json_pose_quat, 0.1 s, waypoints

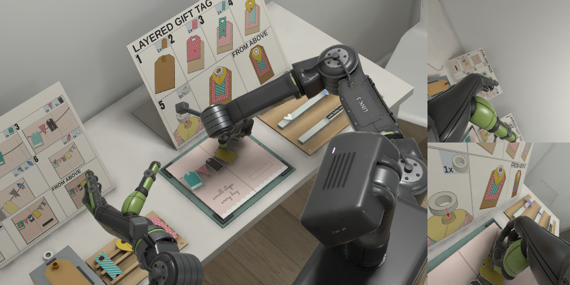R 520 -338 15, 8 0 -100, 12 -99 1, 6, tips 18 31 105, 18 61 108, 6 44 68, -10 42 60, -21 40 54. L 417 130 456, 52 -86 5, -83 -48 27, 96, tips 15 12 123, 21 -106 124, 4 -106 125, -13 -107 122, -28 -104 102. Base. Camera -157 639 1389, 39 -52 -76, -84 -55 -5
{"right": {"position": [0.520, -0.338, 0.015], "rotation": [0.004, 0.997, 0.060, 0.039], "gripper": 0.006, "thumb": [0.018, 0.031, 0.105], "index": [0.018, 0.061, 0.108], "middle": [0.006, 0.044, 0.068], "ring": [-0.010, 0.042, 0.060], "little": [-0.021, 0.040, 0.054]}, "left": {"position": [0.417, 0.130, 0.456], "rotation": [0.441, 0.640, -0.252, 0.577], "gripper": 0.096, "thumb": [0.015, 0.012, 0.123], "index": [0.021, -0.106, 0.124], "middle": [0.004, -0.106, 0.125], "ring": [-0.013, -0.107, 0.122], "little": [-0.028, -0.104, 0.102]}, "base": [0.000, 0.000, 0.000]}

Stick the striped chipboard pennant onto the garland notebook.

{"right": {"position": [0.518, -0.338, 0.006], "rotation": [-0.042, 0.998, 0.032, 0.038], "gripper": 0.005, "thumb": [0.017, 0.032, 0.105], "index": [0.019, 0.059, 0.107], "middle": [0.006, 0.044, 0.067]}, "left": {"position": [0.417, 0.129, 0.456]}}
